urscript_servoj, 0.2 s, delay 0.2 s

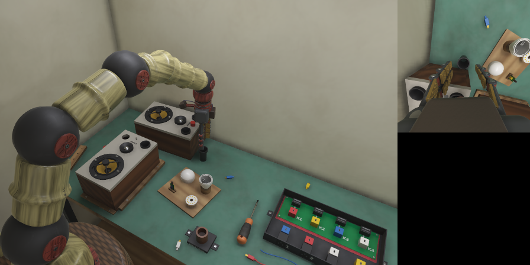R joints -5 28 45 52 0 54 71, 728 61 119, 0 -1 -100, -91 -42 0, 64. Torso joints 272. Base. Camera -30 -477 954, 61 45 -65, 59 -81 0
servoj([-0.0882, 0.4860, 0.7931, 0.9059, -0.0068, 0.9460, 1.2313])
rq_move(132)
set_torso([0.272])
set_base([0.000, 0.000, 0.0000])

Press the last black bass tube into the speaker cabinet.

servoj([-0.0901, 0.5289, 0.7980, 0.8908, -0.0093, 0.9179, 1.3196])
